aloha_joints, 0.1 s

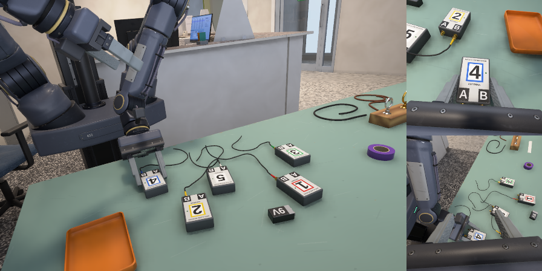R joints -4 35 7 75 26 76 82, 512 -32 308, -15 74 -66, 98 20 0, 74. L joints -14 63 14 117 36 -52 138, 491 -16 21, 71 -16 -69, -23 -97 0, 54. Torso joints 502. Camera 1022 -207 362, -76 52 -40, 59 80 -9
[-0.245, 1.108, 0.240, 2.042, 0.631, -0.903, 2.406, 0.49, -0.067, 0.617, 0.118, 1.303, 0.452, 1.332, 1.428, 0.68, 0.502]

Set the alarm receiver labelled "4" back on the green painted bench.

[-0.248, 1.111, 0.240, 2.040, 0.641, -0.908, 2.408, 0.68, -0.067, 0.617, 0.118, 1.303, 0.451, 1.332, 1.428, 0.68, 0.502]
